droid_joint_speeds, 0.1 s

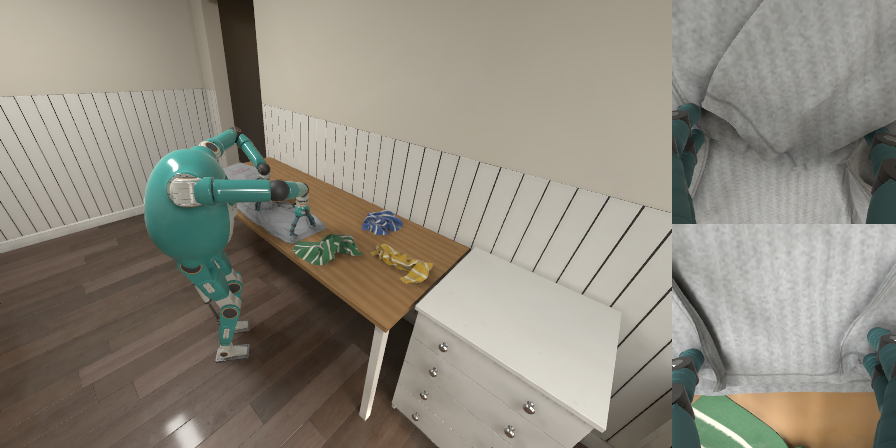R joints 95 20 -97 71 96 -67 37, 478 26 825, 0 0 -100, 85 53 0, 126, tips 0 -75 145, 12 74 146, -12 74 146. L joints 63 89 -83 130 -107 62 92, 299 329 827, 1 0 -100, 85 53 1, 126, tips 0 75 145, 12 -74 146, -12 -74 146. Torso joints 485. Base. Camera 314 -1281 1666, 22 82 -52, 97 -23 5

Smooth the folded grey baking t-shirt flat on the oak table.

[-0.02, -0.01, 0.00, -0.01, -0.01, 0.01, 0.00, 0.00, 0.000, 0.000, 0.000, 0.000, 0.000, 0.000, 0.000, 0.000, 0.000, -0.03, -0.02, -0.01, -0.02, -0.04, -0.02, 0.01, 0.00, 0.000, 0.000, 0.000, 0.000, 0.000, 0.000, 0.000, 0.000, 0.000, 0.000, 0.000, 0.000, 0.00]
